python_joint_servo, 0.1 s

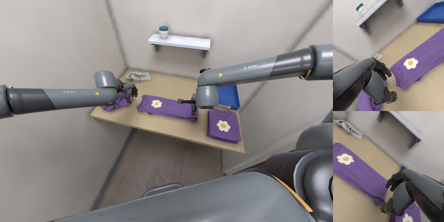R joints 100 85 -112 129 -127 64 -79, 468 -236 157, 0 1 -100, 91 -42 0, 42, tips 17 17 123, 26 76 125, 6 76 124, -15 76 121. L joints 87 61 -102 109 54 -37 63, 619 85 156, 0 0 -100, -90 43 0, 42, tips 17 -17 123, 26 -76 125, 6 -76 125, -15 -76 121. Torso joints 684. Base. Head -12 52. Camera 124 -15 632, 60 -13 -79, -21 -98 0
right.servo_j([1.747, 1.491, -1.951, 2.248, -2.218, 1.115, -1.374])
right.gripper.move(0.042)
right.move_thumb(0.017, 0.017, 0.123)
right.move_index(0.026, 0.076, 0.125)
right.move_middle(0.006, 0.076, 0.124)
right.move_ring(-0.015, 0.076, 0.121)
left.servo_j([1.515, 1.059, -1.782, 1.895, 0.937, -0.649, 1.100])
left.gripper.move(0.042)
left.move_thumb(0.017, -0.017, 0.123)
left.move_index(0.026, -0.076, 0.125)
left.move_middle(0.006, -0.076, 0.125)
left.move_ring(-0.015, -0.076, 0.121)
torso.move(0.684)
base.move(0.000, 0.000, 0.000)
head.move(-0.208, 0.908)

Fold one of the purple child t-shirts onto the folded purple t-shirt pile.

right.servo_j([1.768, 1.523, -1.985, 2.266, -2.225, 1.110, -1.368])
right.move_thumb(0.017, 0.017, 0.124)
right.move_middle(0.006, 0.077, 0.124)
left.servo_j([1.531, 1.024, -1.797, 1.876, 0.930, -0.633, 1.110])
left.move_index(0.026, -0.077, 0.125)
left.move_ring(-0.016, -0.076, 0.121)
base.move(0.000, 0.000, 0.011)
head.move(-0.211, 0.908)
